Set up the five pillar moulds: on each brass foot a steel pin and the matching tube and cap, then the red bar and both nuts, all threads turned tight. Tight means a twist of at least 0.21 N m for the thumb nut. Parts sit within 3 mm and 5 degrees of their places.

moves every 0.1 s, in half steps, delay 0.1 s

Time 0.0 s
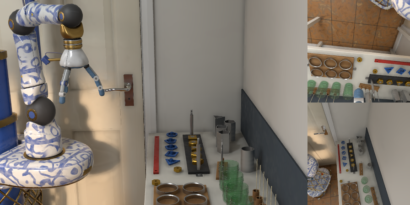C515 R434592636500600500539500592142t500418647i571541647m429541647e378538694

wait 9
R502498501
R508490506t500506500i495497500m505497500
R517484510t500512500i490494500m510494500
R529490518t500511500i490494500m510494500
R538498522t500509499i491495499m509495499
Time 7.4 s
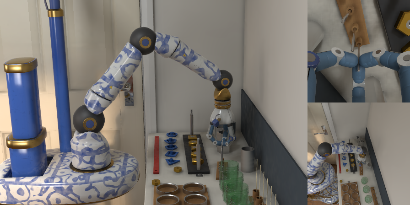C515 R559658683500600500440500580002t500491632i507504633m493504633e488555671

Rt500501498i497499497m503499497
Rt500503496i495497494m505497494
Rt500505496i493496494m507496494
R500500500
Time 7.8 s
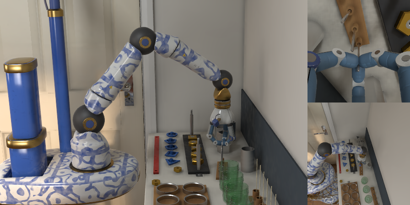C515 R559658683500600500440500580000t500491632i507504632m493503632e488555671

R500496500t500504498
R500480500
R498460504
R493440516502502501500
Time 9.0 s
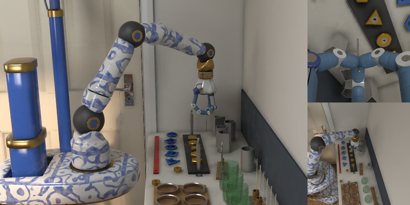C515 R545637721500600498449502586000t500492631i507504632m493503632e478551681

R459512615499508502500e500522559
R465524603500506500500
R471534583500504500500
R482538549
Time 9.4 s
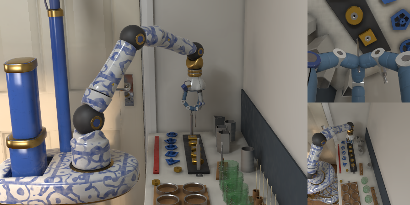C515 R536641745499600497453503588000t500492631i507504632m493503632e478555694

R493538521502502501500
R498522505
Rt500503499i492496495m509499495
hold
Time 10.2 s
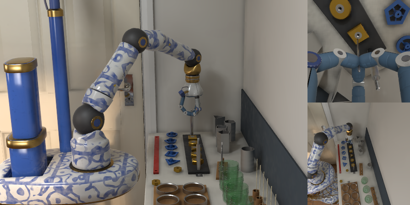C515 R535648750498600499455500589000t500492632i507504633m493503632e480559698

R500520500504500502500
R500524500
R500524500
R500524500
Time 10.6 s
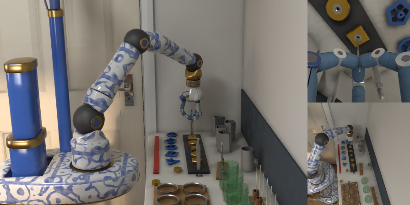C515 R535653750497600501455497589000t500492632i507504633m493503632e481559697

R500522500
R500514500
hold
hold
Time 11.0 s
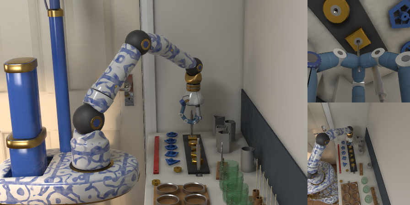C515 R535657750497600501455497589000t500492632i507504633m493503632e482561698

Rt500502499i492495493m509500494
Ri494496495m507499496
Rt500501500i498499499m502500499
Rt500499500i501500500m499500500
Ri501501500m499501500
Rt500498500i502501500m498501500
Rt500497500i502501500m498501500
Rt500494500i505503500m495503500
Ri505503500m495503500
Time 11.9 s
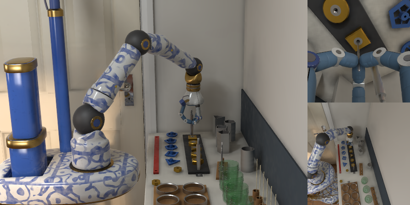C515 R535657750497600502455497589004t500490632i509505633m491505633e482561698

Rt500496500
hold
R500496500
R500478500
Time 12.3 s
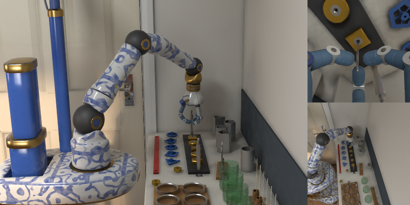C515 R535657750497600502455497589015t500484632i513508633m487507633e482561698

R500458496
R507440475500496500500
R516432450500492500500
R525446415500490500500
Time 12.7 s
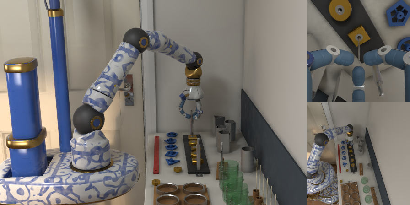C515 R536649748497600502454497589015t500484632i514508633m486508633e480558695

R533466388499486497500
R537480374499484497500
R538490372498482499500
R538496372498480499500
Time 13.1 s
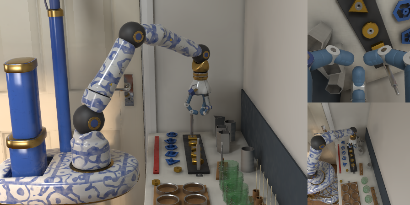C515 R542640725499600502445498583015t500484632i514508633m486508633e478551683

R538500372498480499500e500492461
R538506372499482497500
R536514376499484497500
R533524388498486499500
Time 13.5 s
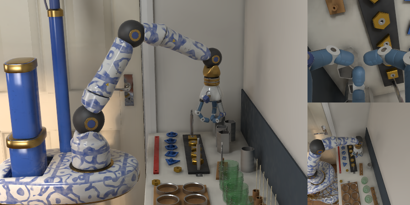C515 R551640697500600502433499574015t500484632i514508633m486508633e478549673

R528532409498490499500
R517540442498494499500
R507540475498496499500
R502524495
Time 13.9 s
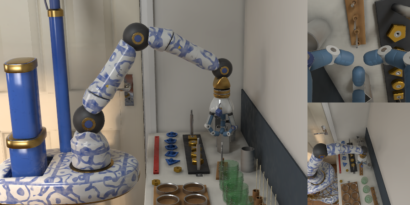C515 R557647677500600501427499569015t500484632i514508633m486508633e483551666

hold
hold
hold
R500514500
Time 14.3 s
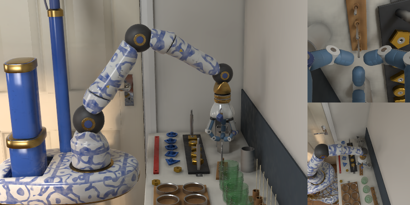C515 R557650676500600501427500568015t500484632i514508633m486508633e485552666

R500528500t500503501i497498500m503499500
R502532501t500505501i496497500m505497500
R502528501t500505500i495497500
R497518501t500505500i495497500m505497500
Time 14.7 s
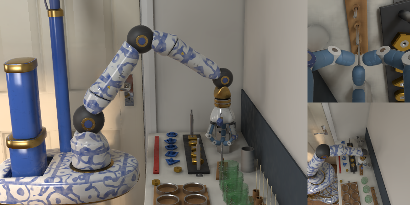C515 R558655676500600501427500568011t500487633i512507633m489507633e487553666

Rt500505500i495497500m505497500
R500500500t500505500i495497500m505497500
Rt500501499i499499499m501499499
Rt500502497i496498496m504498496
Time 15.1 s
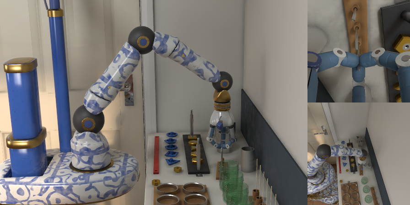C515 R557657676500600501427500568000t500492634i507504634m493504634e487554666

Rt500504496i493496494m507496494
Rt500505496i492496494m507496494
Ri493496494
R500496500t500506496i492496494m508496494
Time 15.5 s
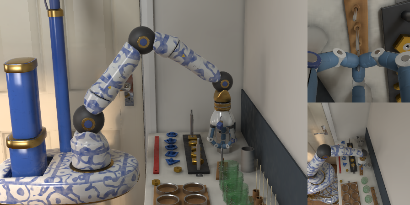C515 R558657676500600501427500568000t500492632i507504633m493503633e487554666

R500478500t500505497
R498458504
R491436520500502500500
R483422543500504500500
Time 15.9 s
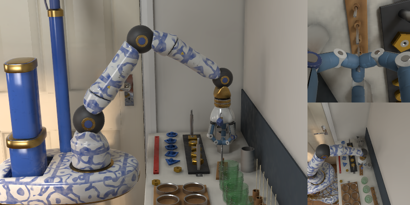C515 R557653676500600501427500568000t500493632i506504633m493503632e486553666

R470434576500508500500
R459454606499510502500
R453474619499510502500
R451488623499510502500
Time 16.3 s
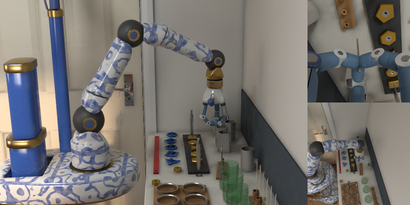C515 R551639692500600500431500572000t500493632i506504633m493503632e477548671

R452500625499512502500e488504547
R453508624499512502500t500504498i492495494m509498494
R458522608500508500500
R465534587500506500500
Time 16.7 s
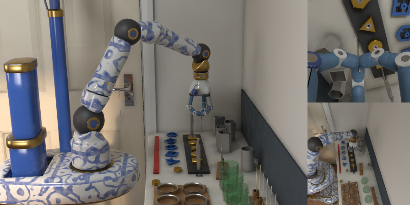C515 R540638720500600499437501578000t500493632i506504633m493503632e474549681

R480540555
R491540525502502501500
R498526505
hold
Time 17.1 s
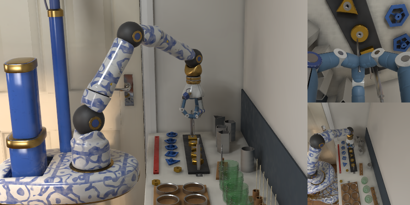C515 R535647733499600498440501580000t500493632i506504633m493503633e477552687

hold
hold
R500502500503500503500
R500508500506500507500
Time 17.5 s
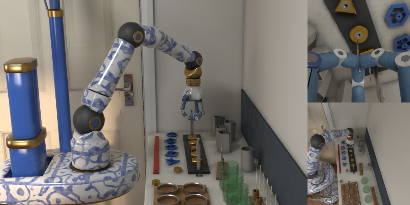C515 R535648733499600499440500580000t500493632i506504633m493503633e477552687

R500516500
R500522500
R500524500
R502524501
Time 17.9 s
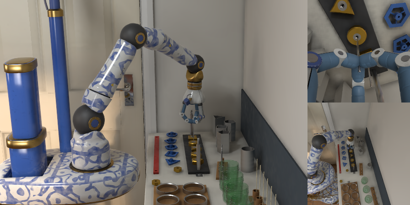C515 R535652733496600501440497580000t500493632i506504633m493503633e479553687

R500524500m510499494
R500522500
R501512498
hold
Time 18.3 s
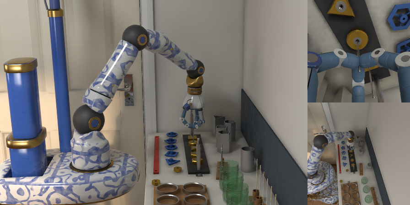C515 R535657733496600501440497580000t500493632i507504633m493503633e481555688

hold
hold
Rt500502499i496497497m505500497
Rt500499500i499500500m501500500
Ri501500500m499500500
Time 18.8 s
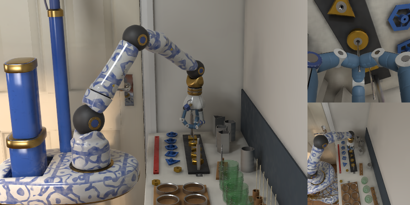C515 R535657733496600501440497580000t500493632i507504633m493503633e481555688

Rt500498500i501501500m498500500
Rt500498499i502501499m498501499
Rt500497499i503502499m497502499
Rt500494500i506503500m494504500
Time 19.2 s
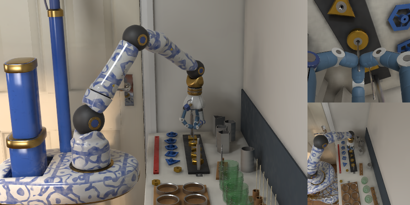C515 R535657733496600501440497580004t500490632i508505633m491504633e481555688

hold
Rm497502500
Rm499501500
R500490500t500499500
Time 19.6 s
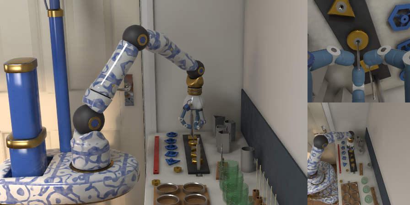C515 R535657733496600501440497580015t500485632i514508633m486507633e481555688

R500472500
R501454492500498500500
R506438476
R517438448500496500500
